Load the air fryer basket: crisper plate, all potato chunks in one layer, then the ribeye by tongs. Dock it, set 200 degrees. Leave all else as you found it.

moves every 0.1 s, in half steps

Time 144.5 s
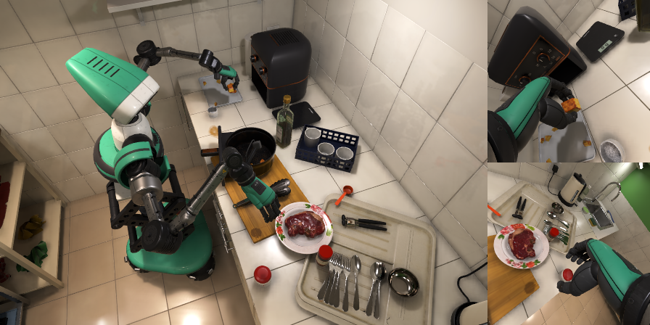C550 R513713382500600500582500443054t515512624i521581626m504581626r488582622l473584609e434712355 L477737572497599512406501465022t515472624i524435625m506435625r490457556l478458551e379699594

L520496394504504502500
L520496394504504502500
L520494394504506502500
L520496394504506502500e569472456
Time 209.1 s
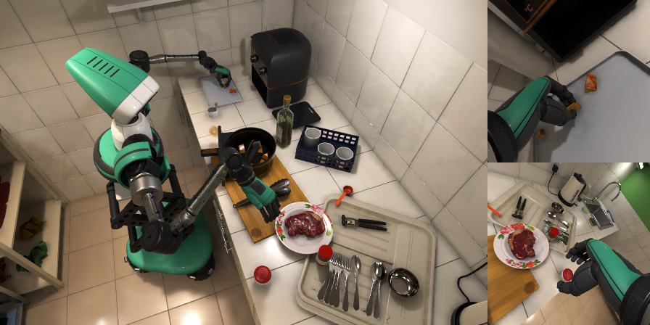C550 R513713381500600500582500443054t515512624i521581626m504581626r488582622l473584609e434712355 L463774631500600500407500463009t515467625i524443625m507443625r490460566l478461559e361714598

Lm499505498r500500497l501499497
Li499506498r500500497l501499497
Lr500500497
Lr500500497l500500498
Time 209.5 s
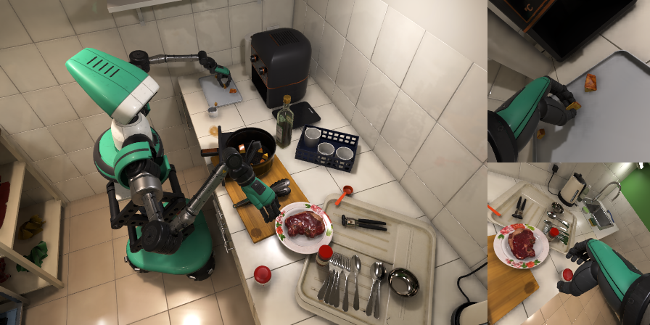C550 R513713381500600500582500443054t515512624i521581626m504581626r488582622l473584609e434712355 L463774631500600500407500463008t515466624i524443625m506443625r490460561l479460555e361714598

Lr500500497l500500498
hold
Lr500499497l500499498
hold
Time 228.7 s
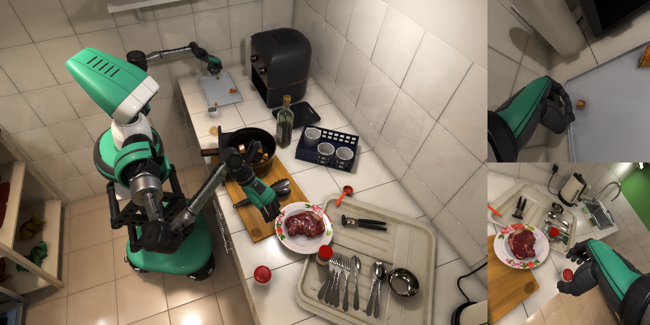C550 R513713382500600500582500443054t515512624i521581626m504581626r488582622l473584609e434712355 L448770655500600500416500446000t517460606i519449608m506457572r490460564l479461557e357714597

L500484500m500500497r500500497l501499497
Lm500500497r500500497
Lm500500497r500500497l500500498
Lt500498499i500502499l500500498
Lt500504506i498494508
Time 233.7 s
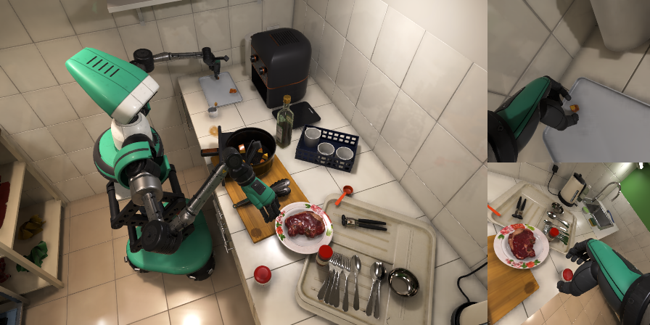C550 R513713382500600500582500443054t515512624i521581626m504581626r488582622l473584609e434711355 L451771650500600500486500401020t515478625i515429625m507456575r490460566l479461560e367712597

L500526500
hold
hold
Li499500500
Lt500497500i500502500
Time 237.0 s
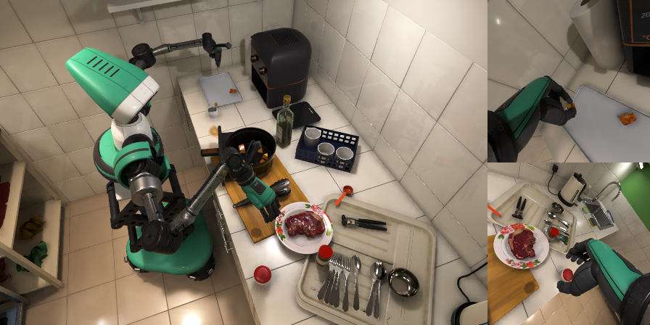C550 R513713382500600500582500443054t515512624i521581626m504581626r488582622l473584609e434712355 L457740630498600503484503401002t516464624i516439626m507456567r490458559l479459554e369704597

L532498395502504504500t501490497i501510497m500500497r500499498l500499498e527486492
L532498395502502504500t501489497i501511497r500499498e536484493
L532496395504502504500t501488496i501512496m500499498l500499498e545482488
L532496395i502512496r500500498e551482486
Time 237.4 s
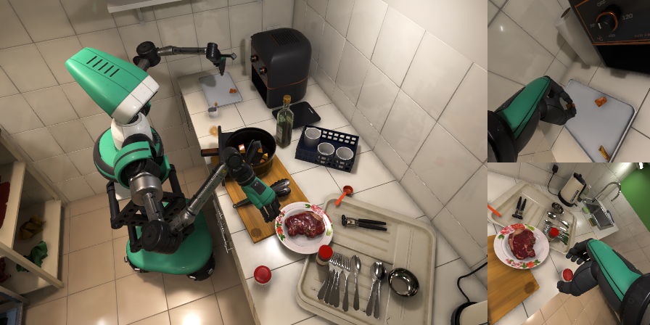C550 R513713382500600500582500443054t515512624i521581626m504581626r488582622l473584609e434711355 L464739608497600506482506402002t516464624i515440626m507455564r490457557l478458551e376701595

L532496397502502504500
L532494397502504504500
L532496397504504504500
L532496397e566482469
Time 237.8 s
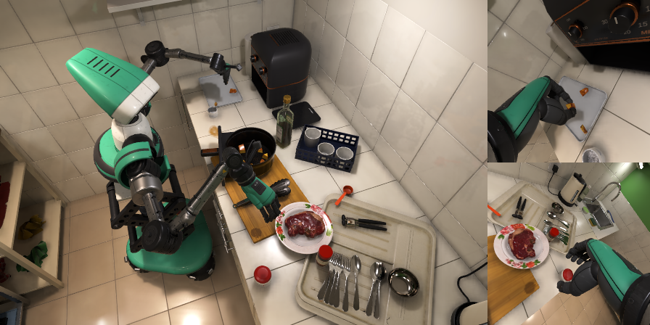C550 R513713382500600500582500443054t515512624i521581626m504581626r488582622l473584609e434712355 L471738587495599509480508402002t516464624i516440626m507455563r490457556l478458551e388698591

L532496395502502502500t501490497i501511497m500500499e563460459
L530496397504504504500t501489496i501512496e560440447
L530496397504504504500t501488496i502512496e559436437
L532496397502502504500e560438425
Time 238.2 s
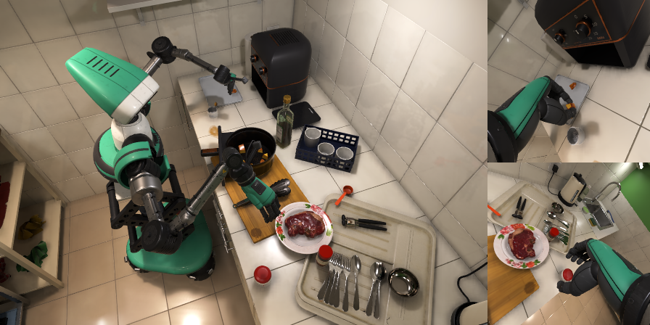C550 R513713382500600500582500443054t515512624i521581626m504581626r488582622l473584609e434712355 L478737565493599512478510403002t516464624i516440626m507455563r490457556l478458551e402688580

L532494399502502502500t501489496e556444419
L532494399504502502500e556460417
L530494397504504502500e551466412
L530496397502504502500e549478412
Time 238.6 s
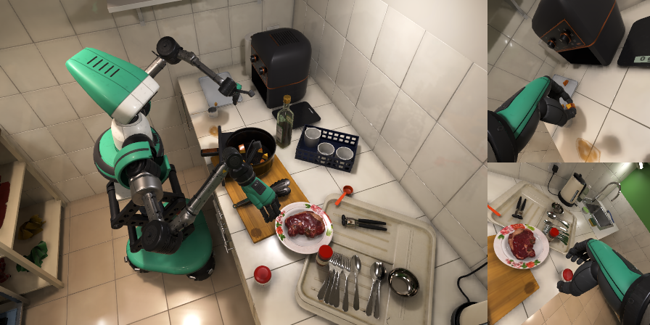C550 R513713382500600500582500443054t515512624i521581626m504581626r488582622l473584609e434712355 L484736546492599515476513404002t516464624i516440626m507455563r490457556l478458551e414678562

L532496397502502502500e549496414
L532494397504502502500
L532496397504504504500
L532496397e545536416
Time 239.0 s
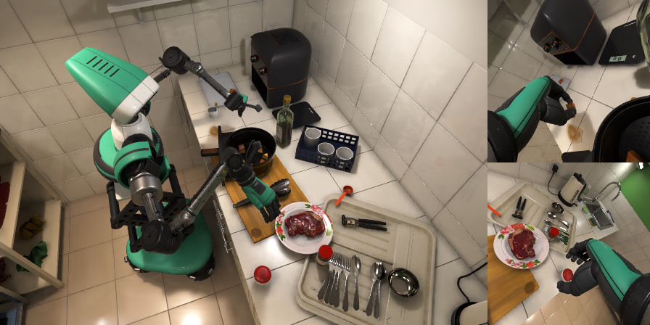C550 R513713382500600500582500443054t515512624i521581626m504581626r488582622l473584609e434711355 L492735521489598518474515405002t516464624i516440626m507455563r490457556l478458551e424679543

L532498395502504502500e544554418
L530504399504504502500e537558411
L527524412e527558414
L520548430502502500500
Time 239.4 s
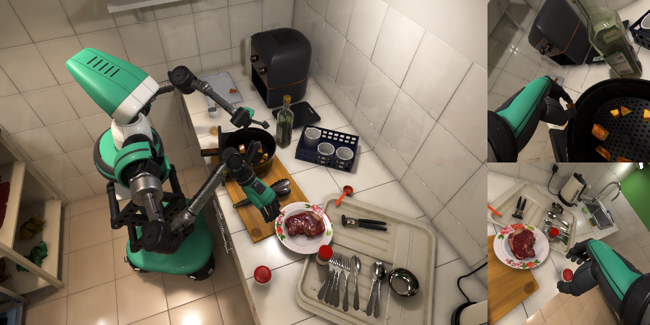C550 R513713381500600500582500443054t515512624i521581626m504581626r488582622l473584609e434712355 L498739501488597520472516405002t516464624i516440626m507455563r490457556l478458551e432691525

L513572459e515558461
L505582484e515564493
L500586498t501490497i501510497e513564509
L500582502t501494498i501506498e509562509
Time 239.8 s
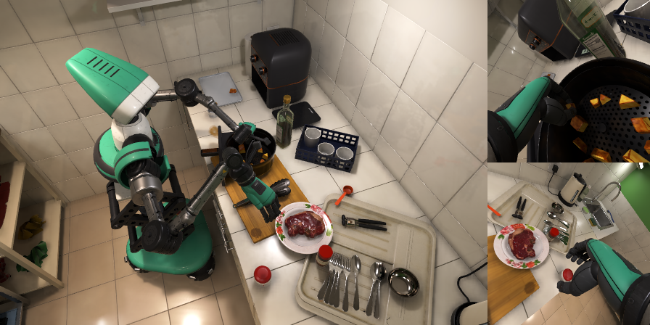C550 R513713382500600500582500443054t515512624i521581626m504581626r488582622l473584609e434712355 L499756498488597521471517406002t516464624i516440626m507455563r490457556l478458551e435704520

L500566500t501494499i501505499m499501502r500500501l501501501e506550504
L500550498m499501503r500500502l501501502e502538502
L500526500m500501503r500501503e502522502
Lt500495498l500500502
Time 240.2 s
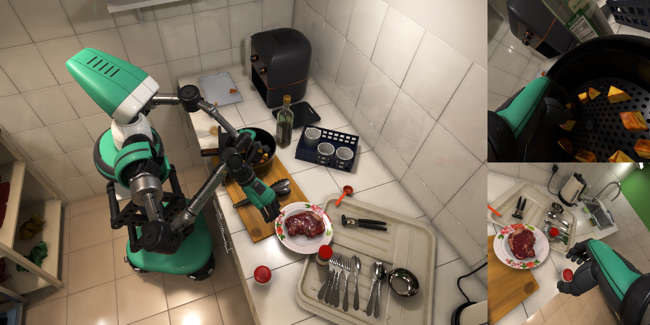C550 R513713381500600500582500443054t515512624i521581626m504581626r488582622l473584609e434712355 L500765497488597521471517406002t516464624i516439626m506456565r490458558l479459553e436712520

L498500502
hold
hold
Lt500496499i500505498m500500501
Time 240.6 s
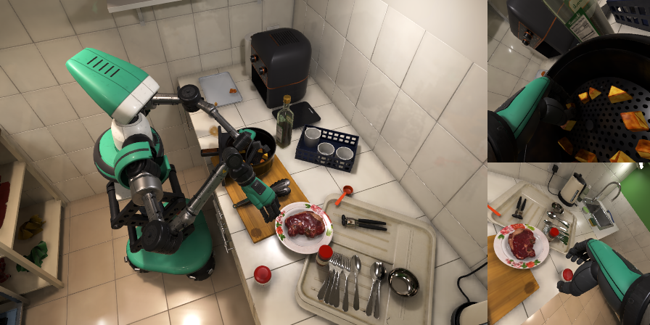C550 R513713382500600500582500443054t515512624i521581626m504581626r488582622l473584609e434712355 L499765498488597521471517406002t516464624i516439626m507456566r490458559l478459554e436712521

L500498500t500499500i500502500
Lt500501500i500499500m500500499
Lt500501500i500499500m500500499
Lt500502500i500498500
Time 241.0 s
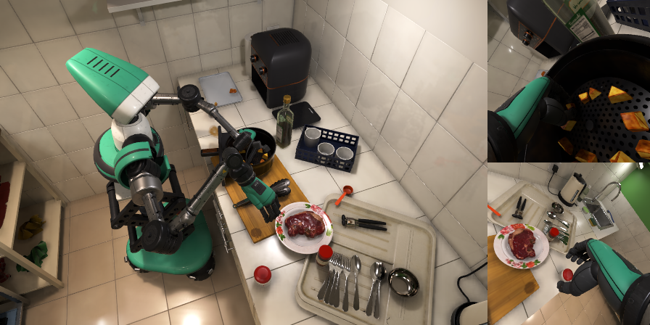C550 R513713382500600500582500443054t515512624i521581626m504581626r488582622l473584609e434712355 L499765498488597521471517406004t516466624i516438626m507456566r490458559l478459554e436712521

Lt500502500i500497500
Lt500506500i500494500m500500502r500500501l500500501
Lt500511500i500491499m500502503r500501503l500502503
Lt500516500i500487499m500502504r500501505
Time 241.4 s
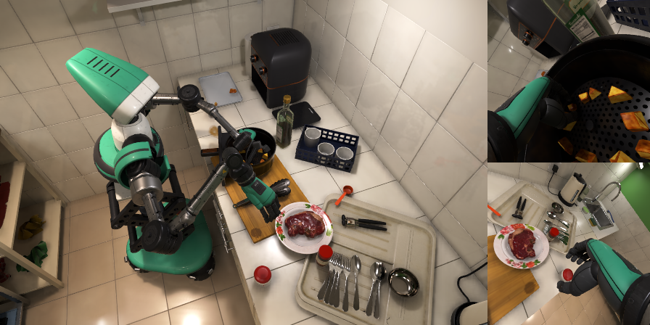C550 R513713382500600500582500443054t515512624i521581626m504581626r488582622l473584609e434712355 L499765498488597521471517406016t515474624i516430626m507457568r490459561l478460556e436712521

Lt499514500i499489499m499500506r500501505l501501504
Lr500500502l501500502
Lt500504500m500499504r500500502l500500502
hold
Ll500500501
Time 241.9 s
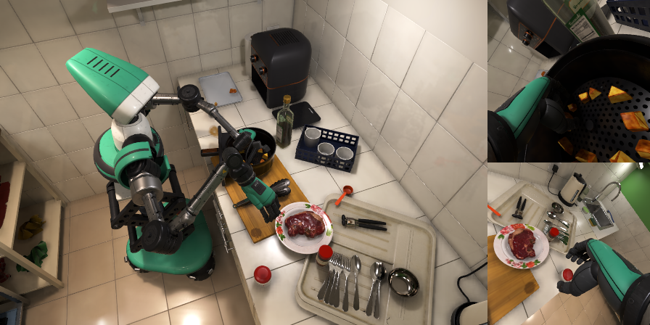C550 R513713382500600500582500443054t515512624i521581626m504581626r488582622l473584609e434712355 L499765498488597521471517406032t515486624i515421625m506457574r490460565l479461559e436712521

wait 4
L500494500
L500476500
L500452500e498464498
L498428502e494440498
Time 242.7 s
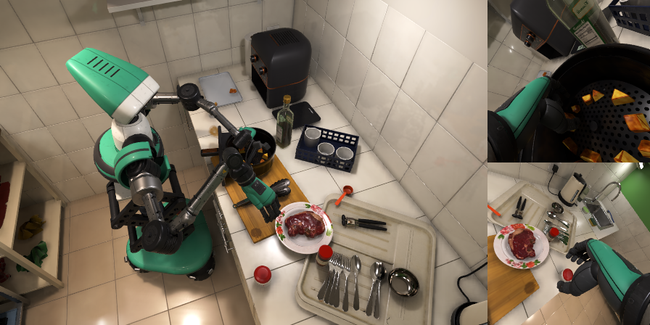C550 R513713382500600500582500443054t515512624i521581626m504581626r488582622l473584609e434712355 L500760498488597521471517406032t515486624i515421625m507457574r490460566l479461559e436709521

L498408504e488426497
L495402518500506500500e487426517
L493408537498514502500e484436549
L489442567496524502500e481446590
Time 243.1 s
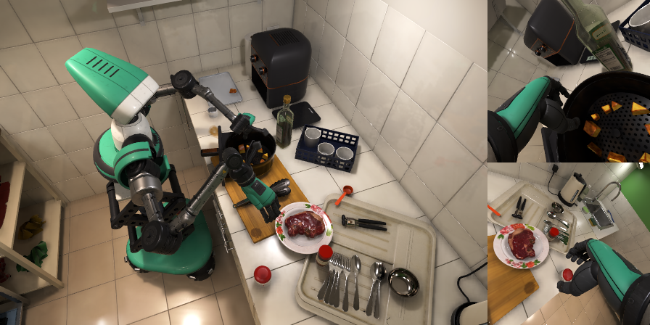C550 R513713381500600500582500443054t515512624i521581626m504581626r488582622l473584609e434711355 L499740501489597521467516407032t515486624i515421625m507457574r490460566l479461559e433694525

L485474591494532502500e468450621
L480496604494536502500e454456630
L478502604492536503500e446470625
L478506600492536503500e439486619
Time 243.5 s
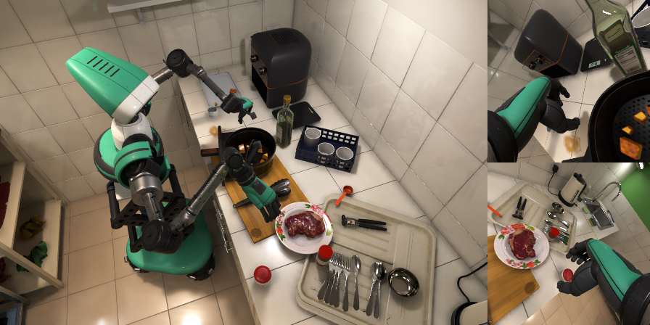C550 R513713382500600500582500443054t515512624i521581626m504581626r488582622l473584609e434712355 L495738521493598519444512418032t515486624i515421625m507457574r490460566l479461559e424685551

L478506600494536502500
L480504600494536502500
L480506602492536503500
L480506602492536503500
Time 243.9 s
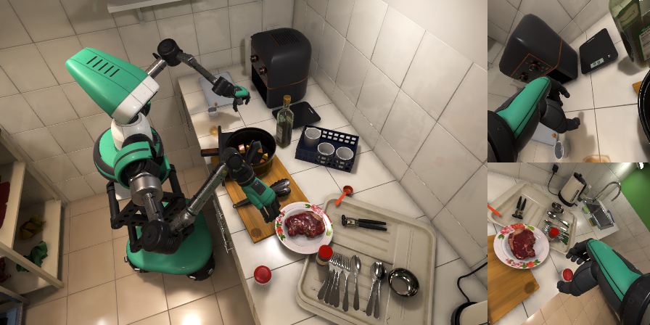C550 R513713381500600500582500443054t515512624i521581626m504581626r488582622l473584609e434712355 L491739543497599516424508435032t515486624i515421625m507457574r490460566l479461559e408687574

L480506602494536502500
L482506602494538502500
L482504602492538503500
L480504602492536501500
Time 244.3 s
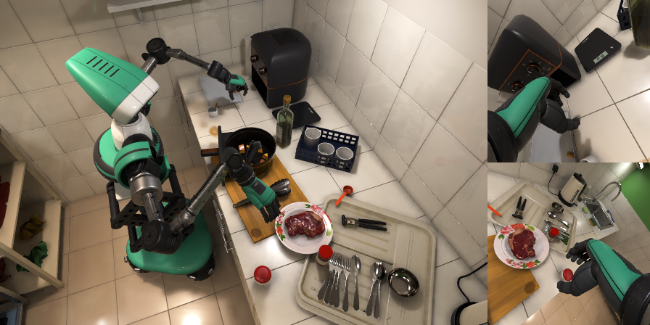C550 R513713382500600500582500443054t515512624i521581626m504581626r488582622l473584609e434712355 L487740561498599513411504455032t515486624i515421625m507457574r490460566l479461559e390694589

L480506602494536500500
L480506602494536500500e432530526
L482504602494538500500e443520517
L482506602494538502500
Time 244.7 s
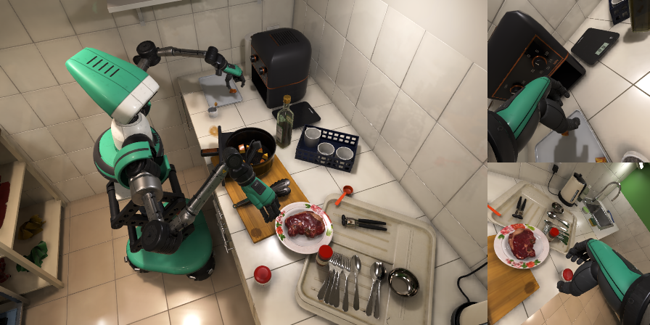C550 R513713382500600500582500443054t515512624i521581626m504581626r488582622l473584609e434712355 L482742586501600508401502484032t515486624i515421625m507457574r490460566l479461559e375701595

L482504600494538502500
L482506600492538503500
L482508602492536501500
L484520598494536500500
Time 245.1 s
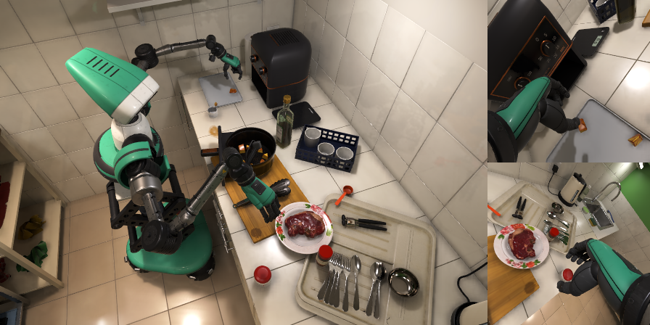C550 R513713382500600500582500443054t515512624i521581626m504581626r488582622l473584609e434712355 L479743604500600503400500507032t515486624i515421625m507457574r490460566l479461559e373705596

L485536589496534500500
L489562561498524500500
L494578531498512500500e514522499
L497570510500504500500
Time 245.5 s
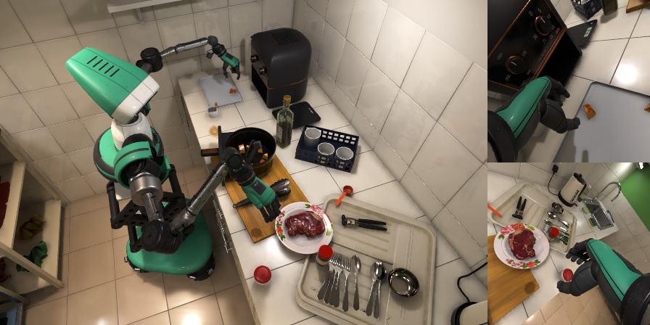C550 R513713382500600500582500443054t515512624i521581626m504581626r488582622l473584609e434712355 L476755620500600499404500527032t515486624i515421625m507457574r490460566l479461559e378710596

L498550502
L498526500
L500508500
hold
hold
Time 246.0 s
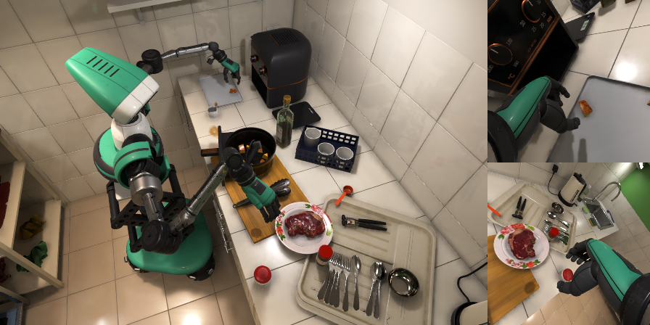C550 R513713382500600500582500443054t515512624i521581626m504581626r488582622l473584609e434711355 L476762621500600500404500528032t515486624i515421625m507457574r490460566l479461559e378712596

L497514492t500497500i500502500
L495528486t500493500i501506500m500500498r500500499l500500499
L493544487t500498500i500502500m499500500r499500500l501500500
L493548489t500501500i500499500
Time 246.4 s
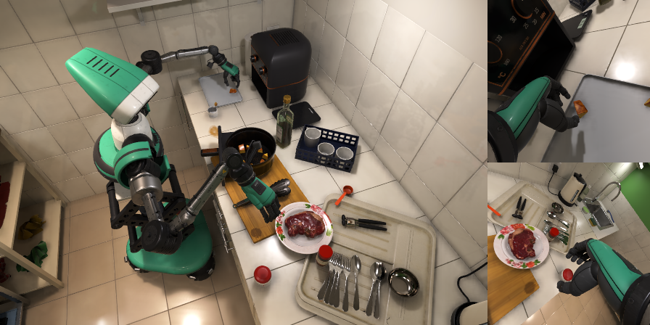C550 R513713382500600500582500443054t515512624i521581626m504581626r488582622l473584609e434711355 L475767619500600500404500528026t515482624i515425625m506457573r490460565l479461559e376714596

L498544494m500500501r500500501l500500501
L500534498
L500518500
L500506500
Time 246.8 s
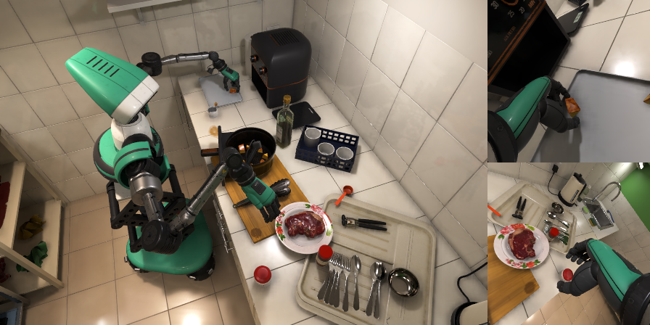C550 R513713382500600500582500443054t515512624i521581626m504581626r488582622l473584609e434711355 L475774618500600500404500528029t515484624i515423625m506457574r490460566l478461560e376716596

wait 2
Lt500497500i500502500
Lt500495500i500504500
hold
L500504500t500495500i500504500
Lt500495500i500504500
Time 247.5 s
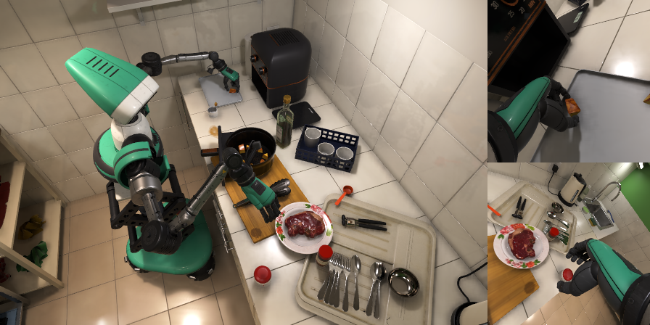C550 R513713381500600500582500443054t515512624i521581626m504581626r488582622l473584609e434711355 L475774618500600500404500528025t515481624i515425625m506457574r490460566l478461560e376716596

hold
Lt500495500i500504500
Li500504500
Lt500499500i501500500
Lt501496499i501504499m500500499r500500499l501500499
L498506500t501491498i501508499m500500497r500500497l501500497
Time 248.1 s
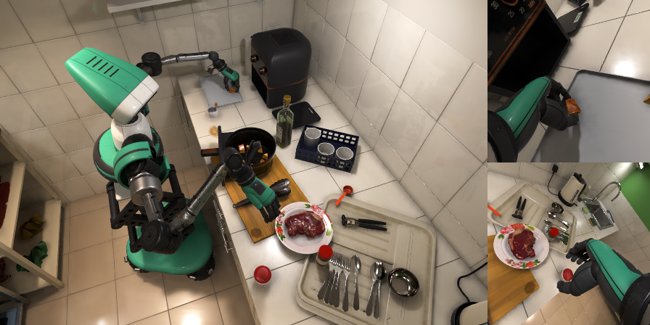C550 R513713381500600500582500443054t515512624i521581626m504581626r488582622l473584609e434711355 L475774618500600500404500528021t515478624i516427625m506457574r490460566l479461559e376716596

Lt501488497i501511498
Lm500500497r500500497l501500497
Li501511498m500500497r500500497l501500497
Lt500490498m500500497r500500497
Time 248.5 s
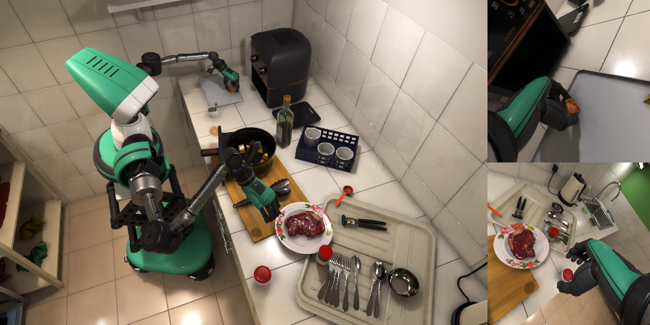C550 R513713381500600500582500443054t515512624i521581626m504581626r488582622l473584609e434711355 L475774618501600500404501528019t515477624i515428625m506457569r490460562l479461555e376716596

Lm500500497r500500497l500500498
hold
Lm500500497r500499497l500499498
hold
Lm500500497l500499498
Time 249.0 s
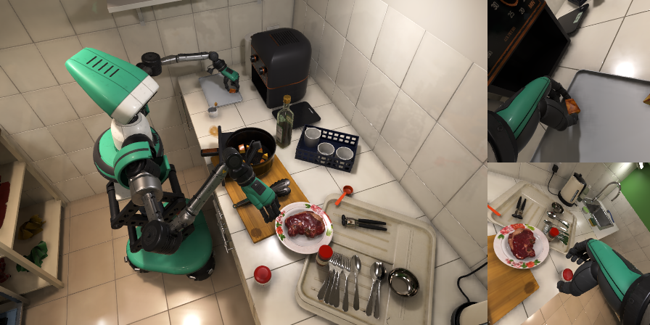C550 R513713381500600500582500443054t515512624i521581626m504581626r488582622l473584609e434711355 L475774618501600500404501528019t515477624i515428625m506457565r491459558l479460553e376716596

Lm500499498r499499498
hold
L498500502
L498484502m500499499r500498499l500499499
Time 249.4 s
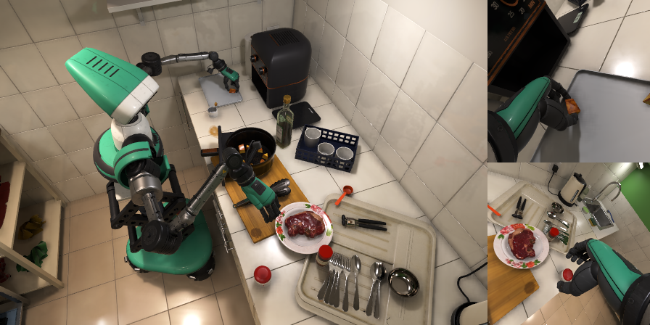C550 R513713381500600500582500443054t515512624i521581626m504581626r488582622l473584609e434711355 L475774618500600500404500528020t515477624i515428625m506456564r490459556l479459551e376716596

L500462502e498482500
L500438500t501493499i501507499l500499500e496476500
L500430498t501496500i501504500m500500501r500500501l500500501e498476500
L500438498m500501502r500501502l501501502
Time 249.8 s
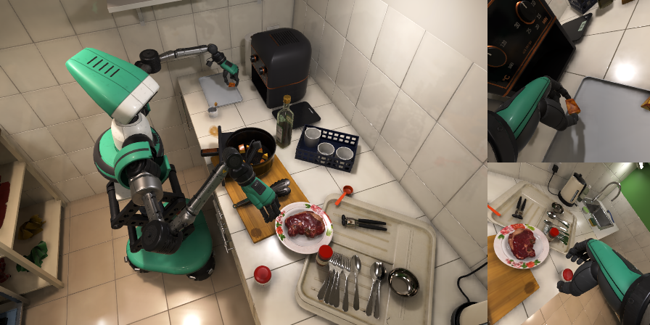C550 R513713382500600500582500443054t515512624i521581626m504581626r488582622l473584609e434712355 L475762618500600500404500528021t515477624i515428625m506455563r490457556l478458551e375712597

L500454500i500505499m500501503r500501502l501501502
L500474502t500496499r500501502
hold
hold
hold
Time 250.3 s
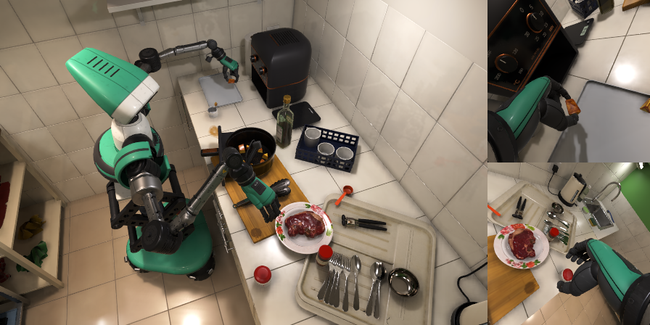C550 R513713382500600500582500443054t515512624i521581626m504581626r488582622l473584609e434712355 L475757618500600500404500528021t515478624i515428625m506456566r490458559l479459553e375710596

L500478500
L500452496
L503428484502498502500
L505422463502496502500
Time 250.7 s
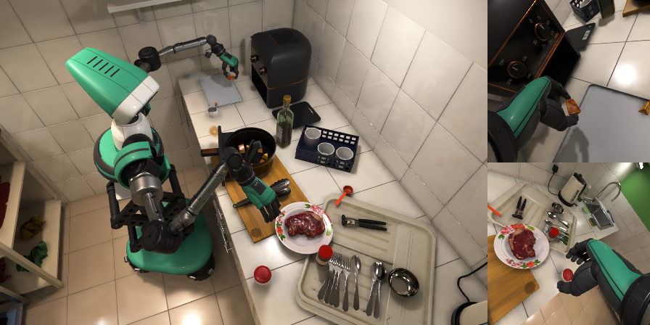C550 R513713382500600500582500443054t515512624i521581626m504581626r488582622l473584609e434712355 L475749617500600500404500527021t515478624i515428625m506456566r490458559l479459553e375708596

L511438433502492502500t500494499m500500501l500500501e496472500
L515466407504490504500t500493499i501506499e492476499
L518484394504488506500t500492499i501507499m500500499r500499499l500500499e500482498
L519492390504488506500t501491499i501508499m500499498r500499498l500499498e508486495
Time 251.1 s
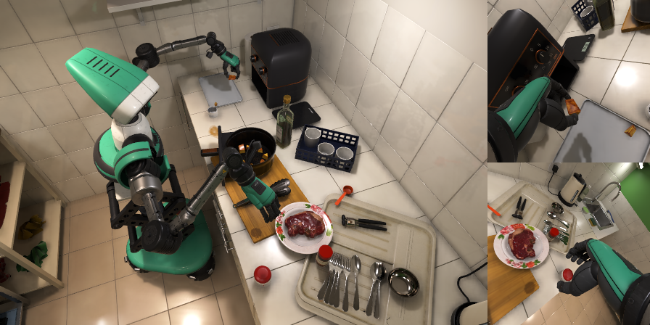C550 R513713382500600500582500443054t515512624i521581626m504581626r488582622l473584609e434711355 L478739599497600503402497520020t515477624i515428625m506456566r490458559l478459553e374703596

L519496390504488504500t501490498i501509498m500500497e517480493
L517496390504488504500t501489498i501511498m500500498r500499498
L517494392504488504500
L517494390504486504500m500499499l500500499
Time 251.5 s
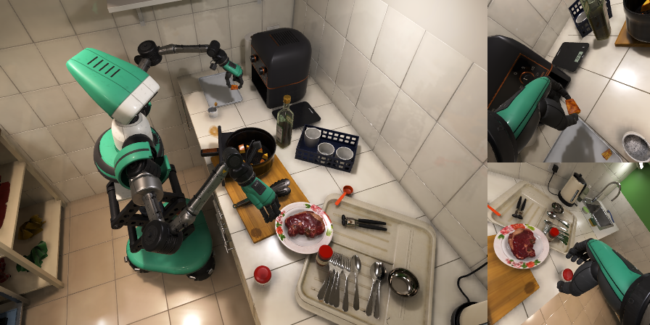C550 R513713382500600500582500443054t515512624i521581626m504581626r488582622l473584609e434712355 L482739576494600506401493512020t515477624i515429625m506456563r490457556l478458552e379699594

L519494390504486504500
L519494390504488504500e556466471
L519494392504488506500
L517494392504488504500
